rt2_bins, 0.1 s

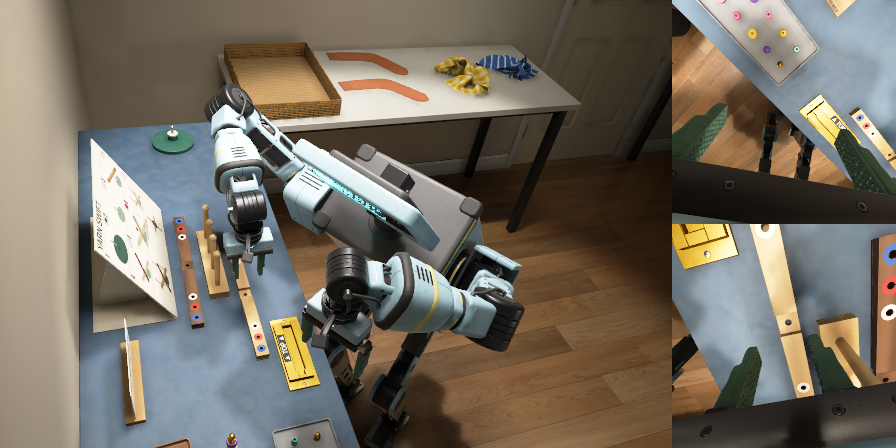R 390 -239 91, -1 1 -100, 83 -56 -1, 49. L 556 131 265, 0 0 -100, 0 -100 0, 110. Base. Camera 1132 450 1147, -64 -40 -65, -60 79 12

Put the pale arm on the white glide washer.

0 132 132 120 128 128 129 153 128 128 128 128 128 128 0 128 128 128
